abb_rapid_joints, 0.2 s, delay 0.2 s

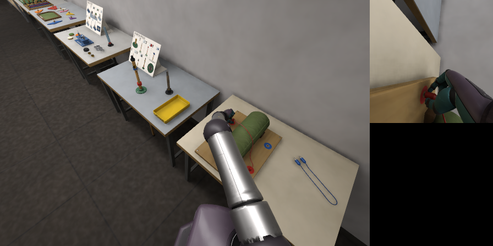R joints -33 90 -29 47 -55 22 51, 775 126 42, 24 -67 -71, 93 36 -2, 7, tips 13 31 124, 16 61 126, 7 45 62, -10 43 56, -22 42 51. Torso joints 795. Base. Camera 13 183 893, 58 22 -79, 36 -93 0
MoveAbsJ [-32.5,90.3,-29.0,47.1,-55.0,22.2,51.4], vmax, fine, tool0;
g_MoveTo 6.6;
Set_thumb [13.4,31.2,124.1];
Set_index [16.4,60.8,126.4];
Set_middle [6.9,44.7,62.4];
Set_ring [-9.7,43.2,56.0];
Set_little [-22.1,42.2,51.0];
Set_torso [794.6];
Set_base [0.0,0.0,0.0];

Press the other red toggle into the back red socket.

MoveAbsJ [-33.8,89.7,-31.1,49.3,-55.6,20.7,54.4], vmax, fine, tool0;
g_MoveTo 17.1;
Set_thumb [15.1,24.8,124.1];
Set_index [15.0,69.1,125.1];
Set_middle [6.9,43.7,69.1];
Set_ring [-9.7,40.8,61.2];
Set_little [-21.6,40.5,55.1];
